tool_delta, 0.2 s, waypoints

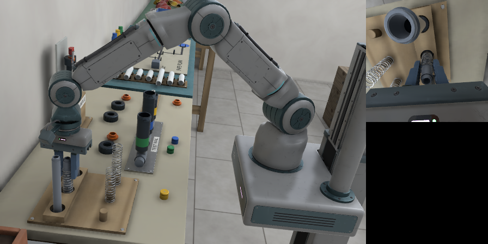R -223 571 811, 1 100 -1, -99 1 13, 25. Camera 1469, 5 44 90, 99 -12 0

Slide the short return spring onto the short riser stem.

R500500499500500500494
